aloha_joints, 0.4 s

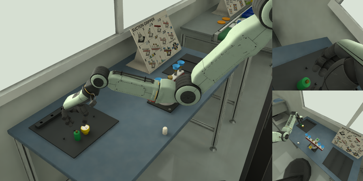R joints 12 30 73 -1 -67 1, 766 -126 105, -2 0 -100, 97 -23 -2, 35, tips 19 29 148, 31 83 149, 8 83 150, -13 49 79. Torso joints 737. Base. Camera 592 812 916, -8 -82 -57, -100 10 -1
[0.206, 0.524, 1.269, -0.013, -1.162, 0.023, 0.30, 0.019, 0.029, 0.148, 0.031, 0.083, 0.149, 0.008, 0.083, 0.150, -0.013, 0.049, 0.079, 0.737, 0.000, 0.000, 0.000]

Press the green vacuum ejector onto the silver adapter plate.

[0.204, 0.531, 1.217, -0.009, -1.103, 0.018, 0.30, 0.019, 0.029, 0.148, 0.031, 0.083, 0.149, 0.008, 0.083, 0.150, -0.013, 0.049, 0.080, 0.737, 0.000, 0.000, 0.000]
